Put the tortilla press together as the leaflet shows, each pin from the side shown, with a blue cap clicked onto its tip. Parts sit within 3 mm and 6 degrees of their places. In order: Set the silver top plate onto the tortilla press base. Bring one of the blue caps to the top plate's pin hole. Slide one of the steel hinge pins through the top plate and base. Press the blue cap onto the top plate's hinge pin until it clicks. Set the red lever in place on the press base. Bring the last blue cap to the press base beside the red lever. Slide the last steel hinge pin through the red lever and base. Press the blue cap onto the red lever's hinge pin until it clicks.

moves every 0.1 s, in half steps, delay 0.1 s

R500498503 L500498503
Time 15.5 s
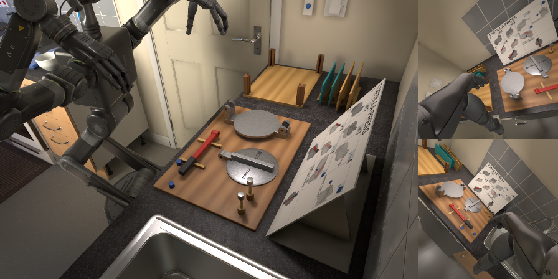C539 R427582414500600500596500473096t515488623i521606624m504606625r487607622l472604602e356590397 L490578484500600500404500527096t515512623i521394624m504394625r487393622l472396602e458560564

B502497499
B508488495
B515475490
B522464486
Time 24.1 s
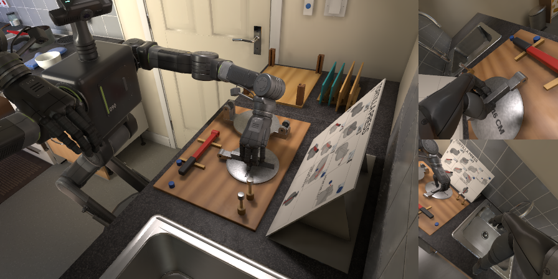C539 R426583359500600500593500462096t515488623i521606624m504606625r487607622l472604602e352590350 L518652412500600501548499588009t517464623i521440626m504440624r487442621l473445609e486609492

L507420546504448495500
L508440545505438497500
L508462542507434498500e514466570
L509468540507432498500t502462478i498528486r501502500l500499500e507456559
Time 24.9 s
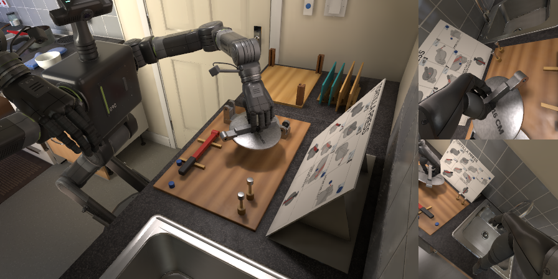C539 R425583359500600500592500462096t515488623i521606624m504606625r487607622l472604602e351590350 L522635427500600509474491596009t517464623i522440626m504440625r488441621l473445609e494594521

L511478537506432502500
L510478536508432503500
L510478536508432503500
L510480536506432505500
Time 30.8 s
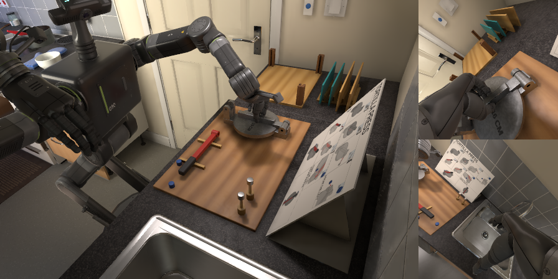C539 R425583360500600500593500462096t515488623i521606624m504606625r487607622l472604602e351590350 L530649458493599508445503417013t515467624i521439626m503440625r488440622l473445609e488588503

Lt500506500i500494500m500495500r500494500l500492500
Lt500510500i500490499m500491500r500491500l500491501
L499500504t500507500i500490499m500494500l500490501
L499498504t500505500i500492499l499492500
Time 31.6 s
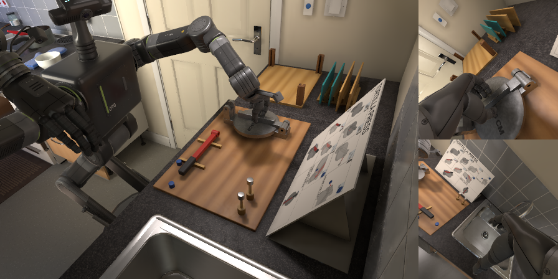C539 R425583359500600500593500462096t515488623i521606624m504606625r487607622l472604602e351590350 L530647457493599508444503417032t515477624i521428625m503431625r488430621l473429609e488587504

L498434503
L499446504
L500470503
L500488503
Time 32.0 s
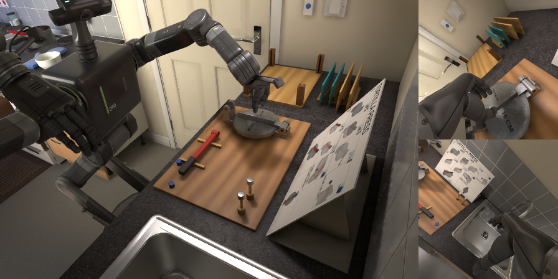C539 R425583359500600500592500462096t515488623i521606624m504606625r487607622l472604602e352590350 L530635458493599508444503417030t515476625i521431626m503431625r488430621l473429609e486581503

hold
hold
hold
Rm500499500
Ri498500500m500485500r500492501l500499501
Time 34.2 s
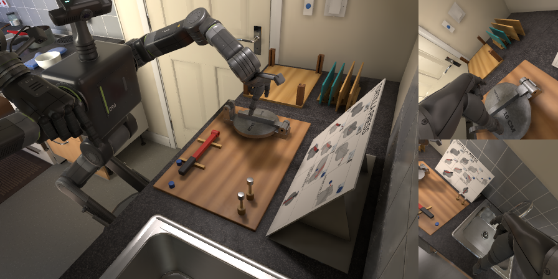C539 R425583359500600500593500462072t515488623i515605624m506544574r490540567l479539560e352590350 L530634458493599508445503417072t515512623i515394624m506456577r490461570l478461564e485580503

Rt500511501i500484501 L478502485502508501500t500485501i500511502
Rt500511501i500484501 L459504468503518502500t500485501i500511502
Rt500513500i500487500 L440508450503534505500t500488500i500512500r500500499
Rt500513500i500487500 L428512440507548508500t500488500i500510500
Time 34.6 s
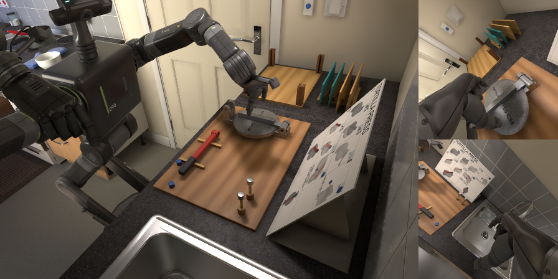C539 R425583360500600500593500462055t515497624i515591625m506544574r490540567l479539560e352590350 L527635454492599510439503421054t515499624i515404626m506456575r490460567l479461559e485580502

Rt500513500i500487500 L426512439508558509500t500486500i500510500e483486474
R506502505t500513500i500488500 L429510444511562509500t500487500i500511500e481484475
R522512507497500500500t500511500i500489500 L434508448512564507500t500489500i500511500e488496480
R547528509493500502500t500510500i500496500e522500495 L439510452512564507500t500491500i500511500e501524483
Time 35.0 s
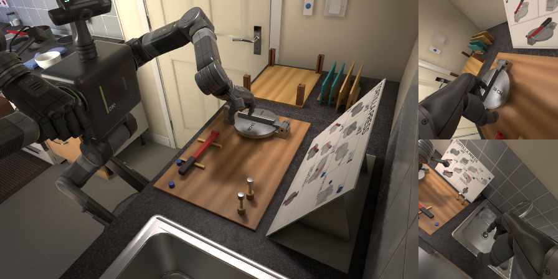C539 R426583359500600500593500462033t515512624i515575625m506544574r490540567l479539560e351590350 L512637442493598519413503450033t515484624i515416626m506456575r490460566l479461559e482578497

R575544511489498504500t500509500i500496500 L442510451513566506500i500511500e508540483
R597556513485496506500t500502499i500495499r500500499 L445510454513564503500t501492498i501512498m500500499r500500499e510546485
R606562515481496508500t501516497i502480495m500500498r500500497l500500498 L445508457514564501500t500501500i500503500m501500500r500500499e505540481
R609564517478496508500t500502500i499500500m500500501r500500499l500501500 L445508457513564500500t500496499i500506499e496518482
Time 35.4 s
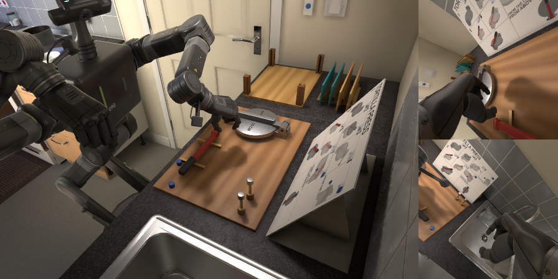C539 R439591361497600493593500463019t515523624i516569625m507544574r490540567l479539560e358587350 L500640431501595531400503495016t515475624i515430625m506456574r490460566l479461559e483584494

R609566517473496509500t501511498i501493498m500500499r500501499l500500499 L444508458514564498500t501483496i502518495m500500498r500500498l500499498e491506480
R609564517471496508500t499496502i498510503m500500501r500500501l500500501 L444506461512564497500t500498500i500503500m499500500r500500501l500500501
R609564517470496509500 L446508462512564494500t500504501i499495501r500500501l500500501
R609562517468494508500i499507502e605472525 L449506465511564493500e499516489
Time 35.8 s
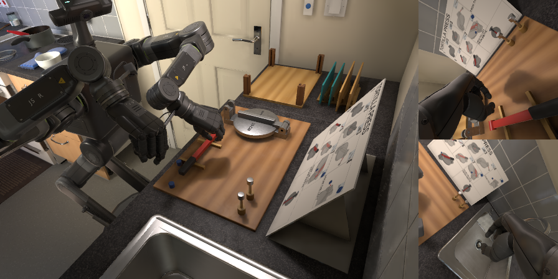C539 R462605363490597476594501466007t516531623i516561624m507544573r490540565l479539559e375581351 L489642422518591536408502540000t516464622i517444622m506456573r490460565l479461558e481587491

R609566517467494510500i500503500e610478531 L448508466512564492500e507536491
R607568516467494510500t500499500e614490539 L448508466510564490500e502534491
R609572517465494508500e618502547 L448510466509564489500e505534497
R603570515465494508500 L449508467506564489500e506526499
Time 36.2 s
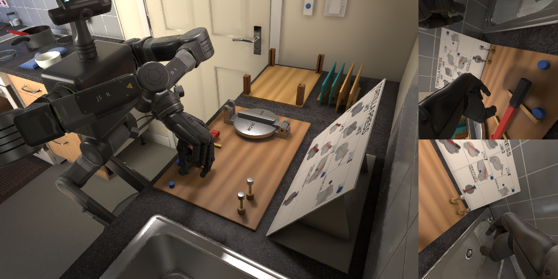C539 R484619365484588455595501470015t515526625i515568625m507544574r490540566l479539559e399577357 L480643414539587531436502577014t515474624i515433625m506456574r490460566l479461560e482591489

R597568516465494508500 L451508469506564489500e509530505
R578558514472496506500 L451508472504564488500e509532505
R554544509479496504500 L451510472503564487500
R530524504487498500500 L451510472501564486500e511530511
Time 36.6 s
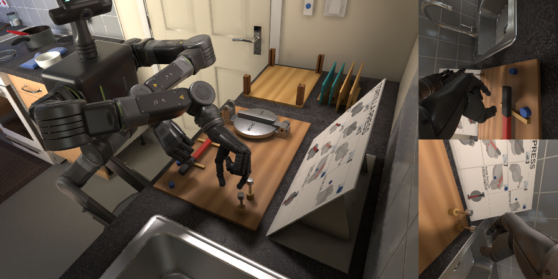C539 R504633368481574436596501473016t515525625i515568625m507544574r490540566l479539559e421580369 L470645406556582512477501597015t515474624i515432625m506456574r490460566l479461560e483597489

R512506501 L454510471500564484500e513538516
L457514474498564486500
L462516477497562488500e514538521
L468514482496550489500e512544517
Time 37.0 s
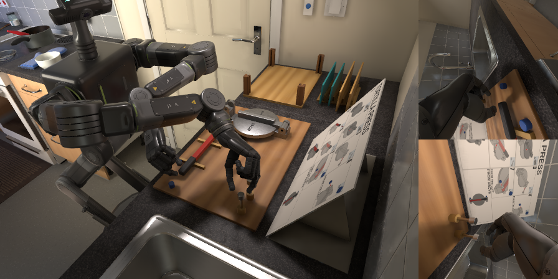C539 R508636368481571432596500474016t515525625i515568625m507544574r490540566l479539559e425582372 L462647400564576488518501598015t515474624i515432625m506456574r490460566l479461560e485604491

R499498502 L477514487495536493500
L488508493498522496500
L494502498
hold
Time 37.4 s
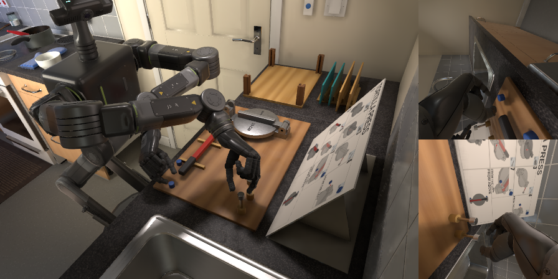C539 R508637367482571432597500474016t515525625i515568625m507544574r490540566l479539559e425582371 L456650395562571465549500587015t515474624i515432625m506456574r490460566l479461560e487610494

hold
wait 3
R499496504 L500498503
R498494506
hold
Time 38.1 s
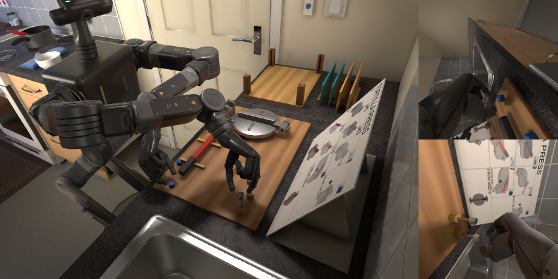C539 R508637367482571432597500474016t515525625i515568625m507544574r490540566l479539559e425582372 L456651394561571465550500587015t515474624i515432625m506456574r490460566l479461560e487609494

L499498502
hold
L499498502
R499500502
R499506502 L500506503
R499514502 L499514502
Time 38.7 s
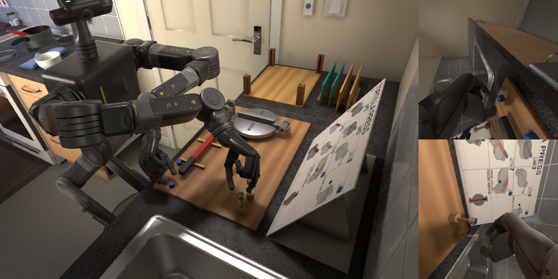C539 R508636368482571432597500474016t515525625i515568625m507544574r490540566l479539559e425582372 L456651394561571465550500587015t515474624i515432625m506456574r490460566l479461560e487610494

R499522502 L499524502
R499526502499500502500 L499528502
R499522502 L500524503
R500516503 L500516503
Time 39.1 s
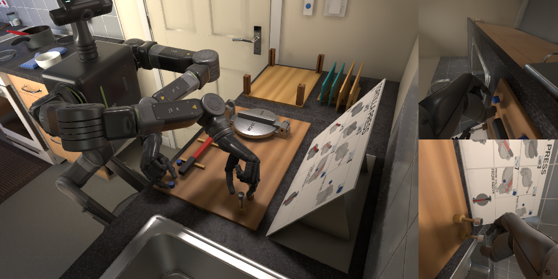C539 R508640368482571432596500474016t515525625i515568625m507544574r490540566l479539559e426584371 L456655394561571465550500587015t515474624i515432625m506456574r490460566l479461560e487613494

R499506504 L499508502
hold
L498498503
hold
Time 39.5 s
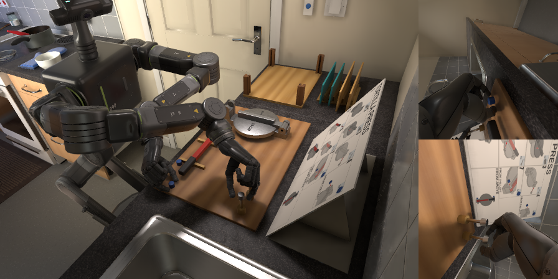C539 R508643368481570432596500474016t515525625i515568625m507544574r490540566l479539559e426586371 L456658394561571465550500587015t515475624i515432625m506456574r490460566l479461560e486615493

hold
Lt500495500i500504500
hold
R499498502 Lt500495500i500504500
Lt500496500i500505500
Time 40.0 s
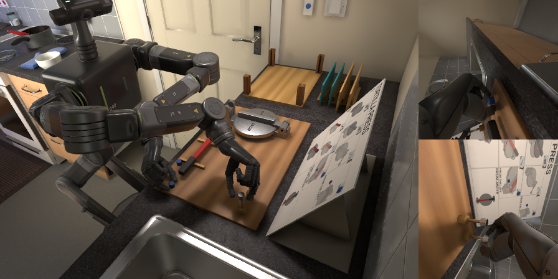C539 R508643368481571432596500474016t515525625i515568625m507544574r490540566l479539559e426586371 L456658394561571465550500587010t515471624i515435625m506456574r490460566l479461560e487615494

Lt500496500
Lt500496500i500505500
Lt500500499i500502500
Lt501496498i501506498m500500499r500500499l500500499
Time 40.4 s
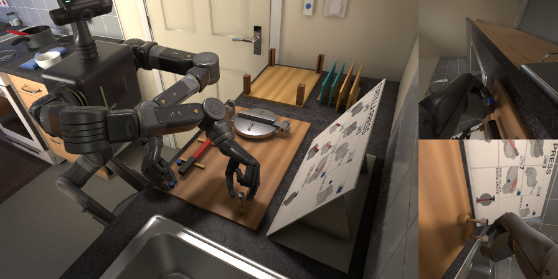C539 R508643368481571432596500474016t515525625i515568625m507544574r490540566l479539559e426586371 L456658394561571465550500587006t515468625i515438626m506456574r490460566l479461560e487615494

Lt501493498i501508497m500500497r500500497l500500497
Li501507498l501500497
Li501505499m500500497r500500497
Lt500496499i500502499m500500497r500500497l501499498
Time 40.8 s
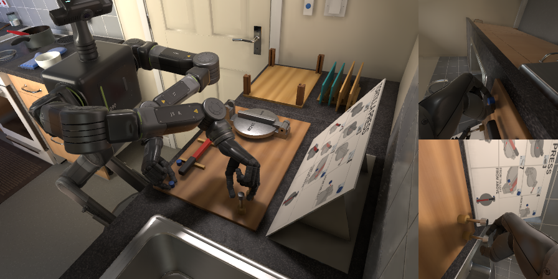C539 R508643368481571432596500474016t515525625i515568625m507544574r490540566l479539559e426586371 L456658394561571465550500587005t515468624i516440625m506456572r490460564l479461557e487615494

Lt500496499m500500497
Li500503499m500500497r500499498
Ll500500499
Rt500504500i500498500
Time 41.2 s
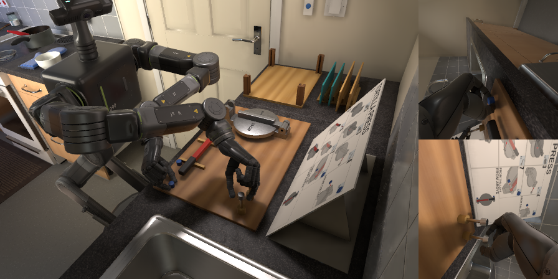C539 R508643368481571432596500474016t515525625i515568625m507544574r490540566l479539559e426586371 L456658394561571465550500587005t515468624i515439625m506456568r490460561l479460555e487615494

Rt500506500i500496500
Rt500506500
Rt500506500i500496500
Rt500505500i500496500
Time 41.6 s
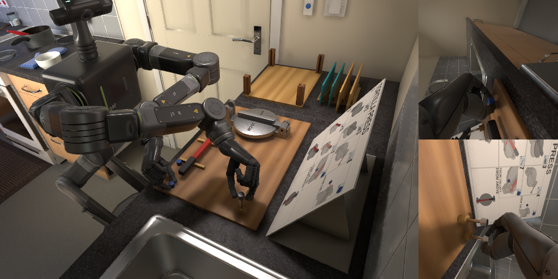C539 R508643368481571432596500474009t515531625i515565625m507544574r490540566l479539559e426586371 L456658394561571465550500587005t515468624i515439625m506456568r490459561l479460555e487615494

Rt500505499i500496500
Ri500497499
Rt501513496i502488496m500500498r500501498l500500498
Rt502521492i503480492m500500497r500500497
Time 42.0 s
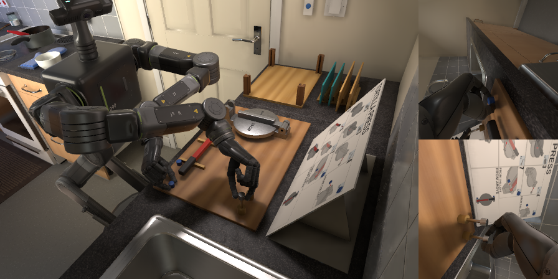C539 R508643368481571432596500474005t515534625i515563625m507544574r490540566l479539559e426586371 L456658394561571465550500587005t515468624i515439625m506456568r490459561l479460555e487615494

Rt503523490i504477491l501500497
Rt502523491m500500497r500500497
Rm500500497r500500497l501501497
Rm500500497
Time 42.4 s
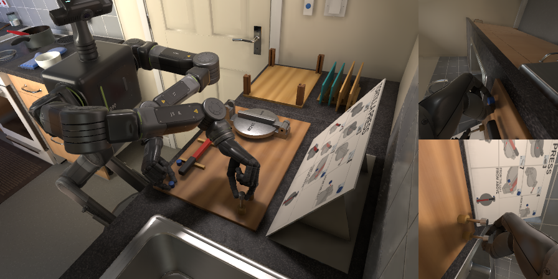C539 R508644368481570432596500474003t515536624i515562625m507544570r491540562l479539556e426586371 L456658394561571465550500587005t515468624i515439625m506456568r490459561l479460555e487615494

Rm500500497r500500497l500500498
Rm500500497r500500497l500500498
hold
R500492503m500500497r499501498l500501498 L500492503
R500486503 L500484503
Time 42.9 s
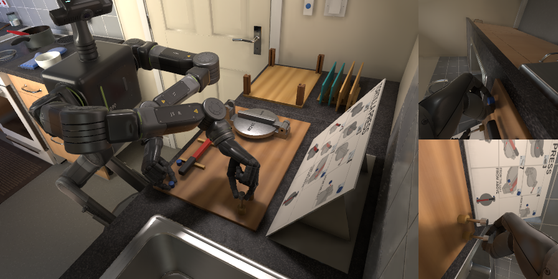C539 R508643368481571432596500474003t515535624i515562625m507544566r491540559l479540553e426586371 L456658394561571465550500587005t515468624i515439625m506456568r490459561l479460555e487615494

R499472504m500500497r500501499 L507460508499500502500
R499458504m500501498r500501499l500501499 L519432515500498503500
R503436510501500498500e494470508 L542410528503492505500
R506418518506502499500e498462516 L565402544510482513500
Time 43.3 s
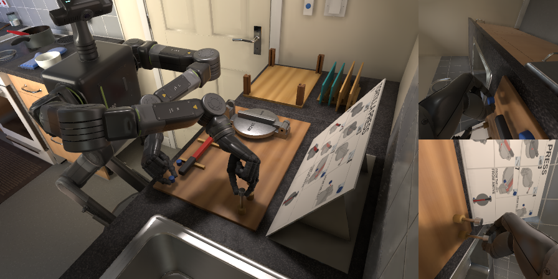C539 R508639368481570432597500474003t515535624i515562625m507545563r490541557l479541552e425584371 L458651395561571465550500587005t515468624i515439625m506456568r490459561l479460555e488610496

R515402532515506497500r500501499e500460523 L591406556514470524500
R524402550529510495500e515470532 L609422566517460534500
R534416560542514492500e524482537 L618442570517452539500
R538432565554516489500e525490535 L624454572517446546500
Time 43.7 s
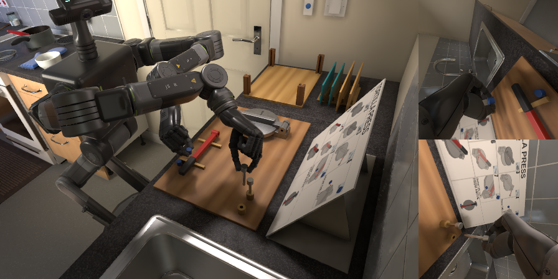C539 R511621374480578441595502470003t515536624i515562625m507545563r490542556l478542551e426576376 L475633406554582483532499595005t515468624i515439625m506456568r490459561l479460555e491598507

R536458567560518486500 L621468573516444551500
R536474567562520486500 L624476572512442553500
R534492563561520484500 L619486572506442553500t501495499i501505499r500499499
R533504562562520483500 L619494572501440554500t501494499i501506499l500499499e507510533
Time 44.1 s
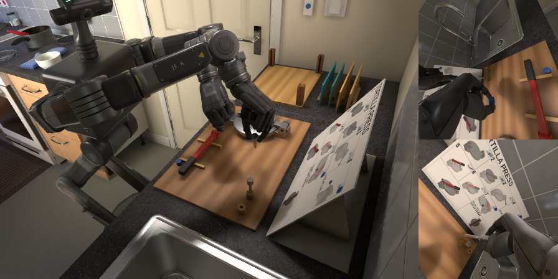C539 R519612389482596480591508460003t515536624i515562625m507545563r490542556l478542551e431576382 L500626422523597508494493600005t515468624i515439625m506456568r490459561l479460555e494596518

R531516560562522480500 L618502573496440553500t501493498i501506498m500500499r500499498
R530528562563522478500 L617506575490442551500m500500498l500499499
R530544562561520477500e498556468 L614516575486442550500t501496499i500504499m500500499
R532558563561520477500e496568466 L613524574482440549500
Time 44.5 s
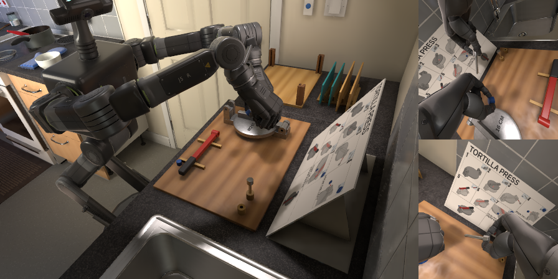C539 R527615403496597525586516452003t515536624i515562625m507545563r490542556l478542551e433584380 L523627437480598506458486590005t515467624i516439625m506456567r490458559l479459554e495599525

R530576562559520478500e492578465 L609536571476440547500m500500501r500500501l500501501
R528594558550518478500e494586472 L603548569472442545500
R523604549541514481500e495586481 L594566564472446539500
R517608539531510486500e499582492 L579582552471452533500
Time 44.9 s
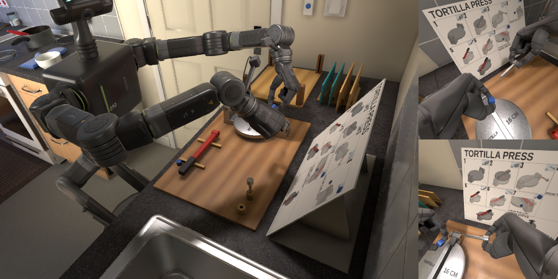C539 R533628416513581558583523449003t515536624i515562625m507545563r490542556l478542551e432599373 L542632449454586480433480571005t515468624i515439626m506456567r490458559l478460554e496607531

R510594529520506491500e503566500 L554582535477464523500
R506572518509504495500 L531568519484476513500
R501538508504502495500 L511540506493488505500
R498514503 L500516500
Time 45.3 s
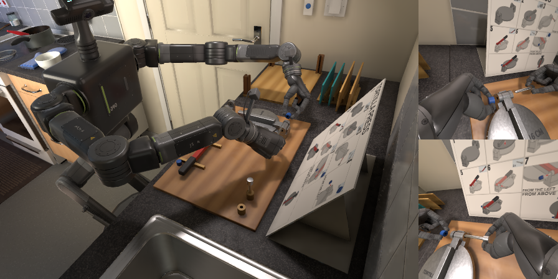C539 R538648424524566571581526448003t515536624i515562625m507545563r490542556l478542551e432612372 L557648458447569451419475552005t515468624i515439626m506456567r490458560l478460554e495619534

hold
hold
hold
hold
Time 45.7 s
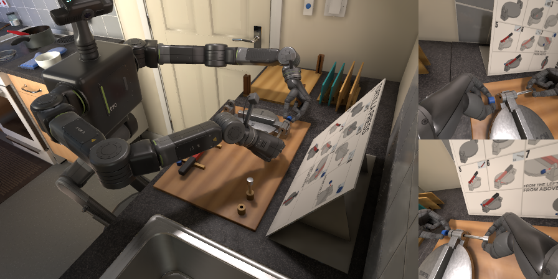C539 R538652425525565571582526448003t515536624i515562625m507545563r490542556l478542551e432614372 L558652458448567448417474550005t515468624i515439626m506456567r490458560l478460554e495620534

hold
R497496498 L496496499
R495496496 L494496498
hold
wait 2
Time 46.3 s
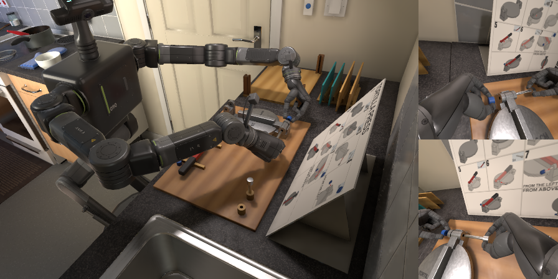C539 R538651424525565571582525448003t515536624i515562625m507545563r490542556l478542551e432614372 L558652458448567448417475550005t515468624i515439626m506456567r490458560l478460554e495620534

R498498503498500503500
R501498506496502505500
R504496511
R504496514499500502500t503522492i504477491r499501499
R506498515
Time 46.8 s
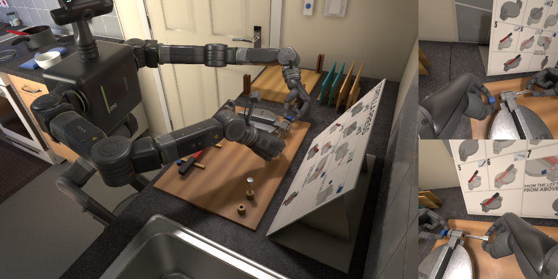C539 R538652425524567570581526447003t515536624i515562625m507545563r490542556l478542551e433613374 L558652458448567448417475550005t515468624i515439626m506456567r490458560l478460554e495620534

R508498519
R510498523
R511496524 Lt499496499m500500501
R515498527
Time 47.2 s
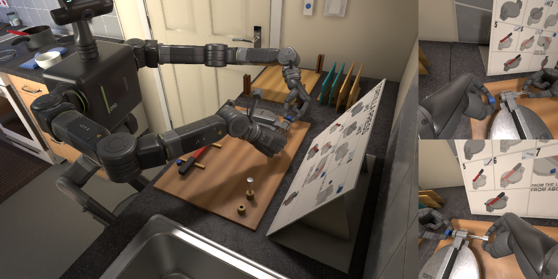C539 R540652429524567570581527447003t515535624i515562625m507545563r490543556l478542551e436613377 L558652458448567448417475550005t515468624i515439626m506456567r490458560l478460554e495620534

R513498528
R513498528
R511496524
R509496517
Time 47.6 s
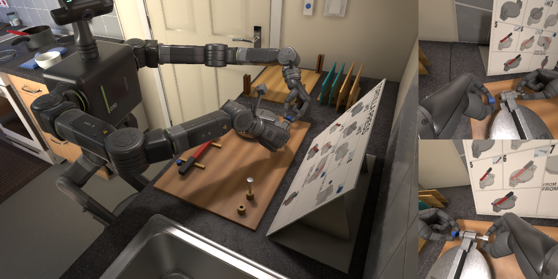C539 R544652435523567570581527447003t515535624i515562625m507545563r490543556l478542551e439613382 L558652458448567448417475550005t514468624i515439626m506456568r490458560l478460554e495620534

R506498515
R502498507
hold
hold
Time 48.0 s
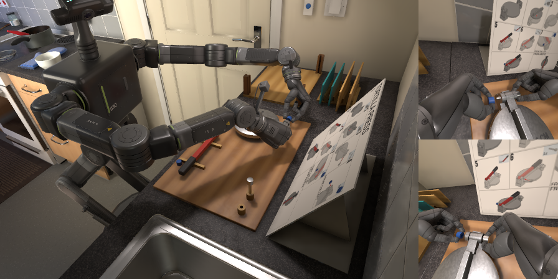C539 R546652438524567570581527447003t515535624i515562625m507545563r490543556l478542551e441613385 L558652458448567448417475550005t514468624i515439626m506456568r490458560l478460554e495620534

L495496496500498500500
L494496495501496498500
L494496495504492498500t502496499i501505498
L494496495504490498500
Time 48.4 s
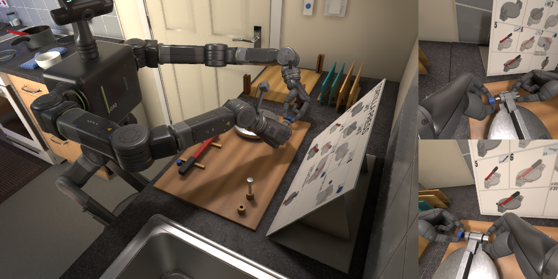C539 R546652438524567570581527447003t515535624i515562625m507545563r490543556l478542551e441613385 L558651457448568447417475549005t514468624i515439626m506456568r490458560l478460554e495620535

L493494492
L490496490501496498500
L490498490
L490498490
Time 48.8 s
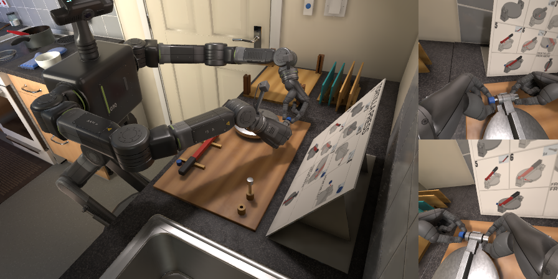C539 R546652438524567570581527447003t515535624i515562625m507545563r490543556l478542551e441613385 L557651456452569446414475544005t516468624i516439625m506456568r490458560l478460554e495620537

L493498492
L492496494
hold
hold
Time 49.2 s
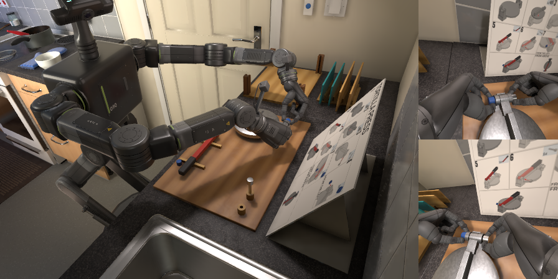C539 R546652438524567570581527447003t515535624i515562625m507545563r490543556l478542551e441613385 L556651454452569446414475544005t516468624i516439625m506456568r490458560l478460554e495621537

hold
Rt502511496i502488496 L497498498t500498500i500502500
R499498502t499500500i500499500 Lt499500500i500501500
Rt500499500i500501500 Lt500501500i500499500
R498498503t500499500i500502500 Lt501502500i500498500
